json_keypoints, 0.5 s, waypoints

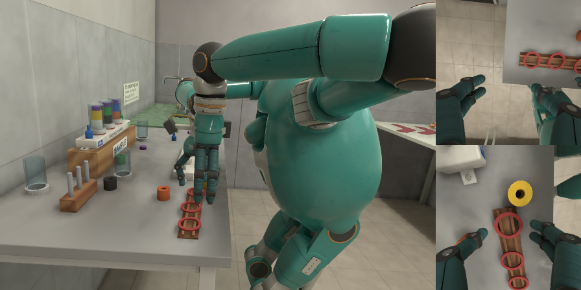R 336 111 44, 1 0 -100, -99 17 -1, 71, tips 0 -44 146, 12 44 146, -12 44 146. L 318 361 153, 1 0 -100, -1 -100 0, 77, tips 0 48 145, 12 -47 147, -12 -47 147. Base. Camera 329 873 386, -6 -96 -28, -100 4 7
{"right": {"points": [335.3, 110.7, 163.8, 381.0, 103.2, 44.1, 291.4, 118.2, 43.5], "thumb": [0.0, -44.1, 145.7], "index": [11.5, 43.8, 146.5], "middle": [-11.5, 43.8, 146.5]}, "left": {"points": [317.4, 361.0, 272.9, 317.6, 312.5, 152.9, 318.4, 409.7, 153.0], "thumb": [0.0, 47.6, 145.1], "index": [11.5, -46.6, 146.5], "middle": [-11.5, -46.6, 146.5]}, "base": [0.0, 0.0, 0.000]}

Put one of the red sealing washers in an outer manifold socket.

{"right": {"points": [336.5, 110.6, 142.5, 374.1, 104.5, 22.7, 300.6, 116.9, 22.2], "thumb": [0.0, -35.8, 145.7], "index": [11.5, 34.8, 146.5], "middle": [-11.5, 34.8, 146.5]}, "left": {"points": [317.5, 360.9, 272.9, 317.8, 312.2, 152.9, 318.6, 409.9, 153.0], "thumb": [0.0, 47.5, 145.6]}}
